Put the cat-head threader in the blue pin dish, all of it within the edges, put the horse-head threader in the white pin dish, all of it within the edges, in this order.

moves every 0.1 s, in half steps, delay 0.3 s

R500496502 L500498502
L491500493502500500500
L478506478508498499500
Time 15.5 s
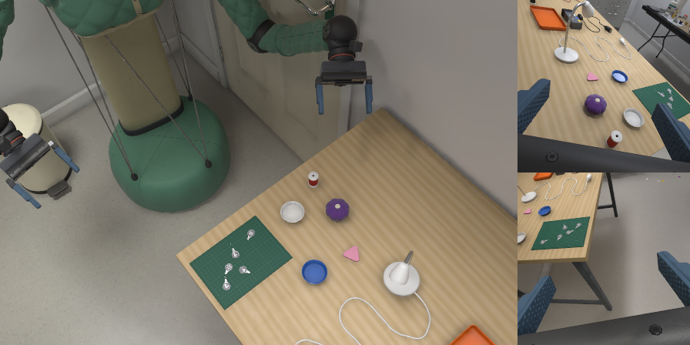C558 R359773415566551446436502424110e249826506 L532780465500533406401489496110e476840598

L459512460514498500500
L446518444520498500500e498492444
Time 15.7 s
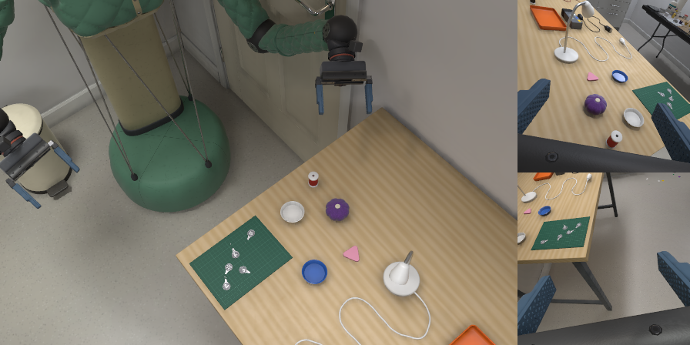C558 R360773415566551446436503424110e249826506 L532780465500533406401489496110e476840598

L436522432524498499500e495490432
L432524431524498499500e492488430
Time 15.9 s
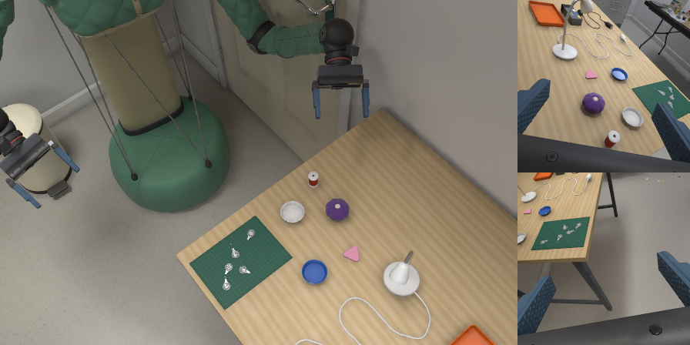C558 R360773415566551446435503424110e249826506 L529782461501537407401490495110e476840597

L430524429524498499500e490486427
L430524429524498499500e490484423
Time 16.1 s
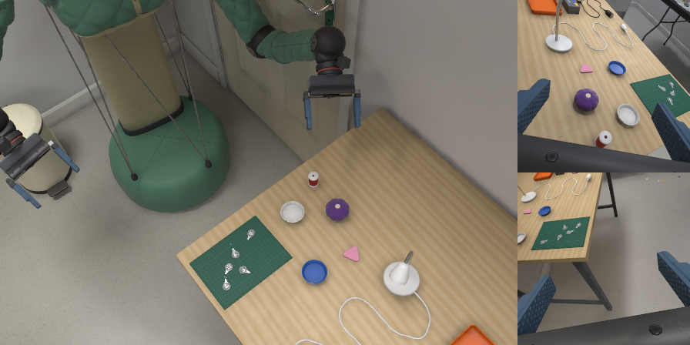C558 R360773415566551446435503424110e249826506 L522784454501544410401490494110e476839591

L430526429526498499500e487482421
L434526433526498499500e496476426
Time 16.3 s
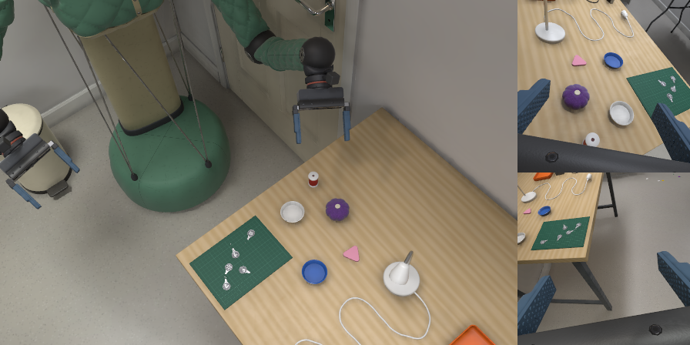C558 R360773415566551446436503424110e249826506 L515787446502552415401491492110e475838584

L432526431524498499500e536462442
L432528431524498499500e573446454
